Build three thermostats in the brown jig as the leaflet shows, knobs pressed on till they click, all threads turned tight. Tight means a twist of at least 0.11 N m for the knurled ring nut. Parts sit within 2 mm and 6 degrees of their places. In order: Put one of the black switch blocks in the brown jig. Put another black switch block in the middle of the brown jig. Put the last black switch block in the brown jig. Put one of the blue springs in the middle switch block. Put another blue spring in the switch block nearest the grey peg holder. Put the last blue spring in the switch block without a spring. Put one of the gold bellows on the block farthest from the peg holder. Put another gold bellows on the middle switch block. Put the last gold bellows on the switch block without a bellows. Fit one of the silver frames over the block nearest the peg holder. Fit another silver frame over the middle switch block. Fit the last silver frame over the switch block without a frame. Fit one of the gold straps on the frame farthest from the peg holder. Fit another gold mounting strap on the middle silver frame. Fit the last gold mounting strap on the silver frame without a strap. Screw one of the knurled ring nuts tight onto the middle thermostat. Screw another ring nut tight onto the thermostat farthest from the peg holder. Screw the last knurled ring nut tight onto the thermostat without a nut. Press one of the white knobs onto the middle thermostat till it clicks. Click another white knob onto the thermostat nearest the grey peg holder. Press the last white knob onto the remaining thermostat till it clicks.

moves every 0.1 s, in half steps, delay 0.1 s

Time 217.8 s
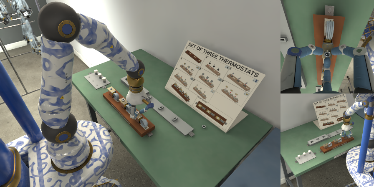C540 R492662404500600500406500467023t500481633i517510633m483509633e450542366

hold
hold
hold
R500500500501502498500t500505500i495497500m505498500
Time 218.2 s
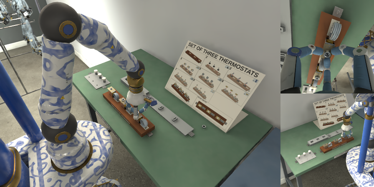C540 R492663404500600500410500457023t500481633i517510633m483509633e450542366

R500500500501504498500
R498498499500506500500t500505500i495497500m505497500e495500506
R498500499499512502500t500500499i499499499m501499499
R500500500500530500500t500502498i497498497m504498497
